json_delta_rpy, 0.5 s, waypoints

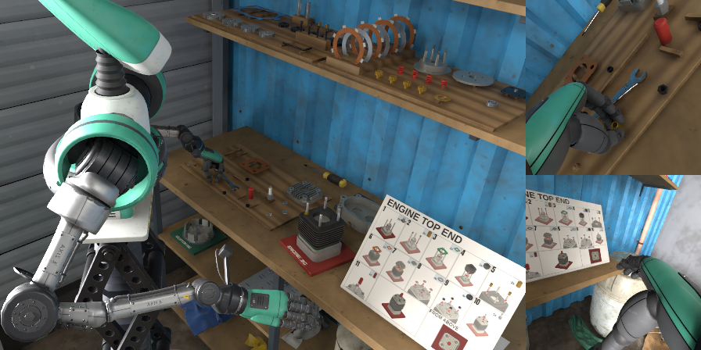R 383 -293 166, 51 29 -81, 84 -38 39, 96, tips 15 -21 118, 21 115 119, 4 116 120, -12 116 116, -28 111 97. L 245 525 26, -1 1 -100, -97 -26 0, 4, tips 15 -37 124, 24 -55 126, 6 -55 126, -10 -40 63, -21 -39 57. Base. Camera 184 -1098 1038, 13 84 -52, 99 -12 5

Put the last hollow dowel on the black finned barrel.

{"right": {"position": {"x": 0.1, "y": -0.1, "z": -0.1}, "thumb": {"thumb_x": 0.0, "thumb_y": -0.2, "thumb_z": -0.1}, "index": {"index_x": 0.0, "index_y": 0.1, "index_z": 0.0}, "middle": {"middle_x": 0.1, "middle_y": 0.1, "middle_z": -0.5}, "ring": {"ring_x": 0.0, "ring_y": -0.2, "ring_z": 0.5}, "little": {"little_x": -0.3, "little_y": 1.8, "little_z": -0.8}}, "left": {"position": {"x": 0.7, "y": -0.7, "z": 11.1}, "grip": 0.00, "thumb": {"thumb_x": 0.5, "thumb_y": -5.7, "thumb_z": -1.8}, "index": {"index_x": -0.5, "index_y": 1.6, "index_z": -0.9}, "middle": {"middle_x": -0.2, "middle_y": 2.9, "middle_z": -0.9}, "ring": {"ring_x": -1.0, "ring_y": -1.0, "ring_z": -2.8}, "little": {"little_x": 0.0, "little_y": -1.0, "little_z": -1.5}}}
